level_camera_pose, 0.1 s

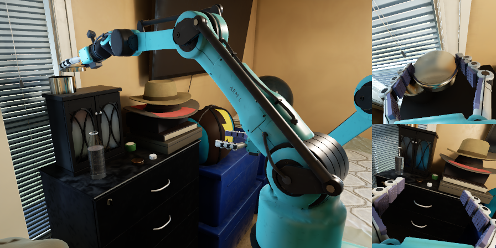R 138 347 960, -91 0 42, 42 0 91, 116. L -457 72 1054, -80 34 50, 53 0 85, 92. Camera 498, 0 29 96, 100 0 0
R535587490409500542542500591116 L386518513420534550553500585092

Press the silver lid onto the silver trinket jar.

L378518504420534550553500585080
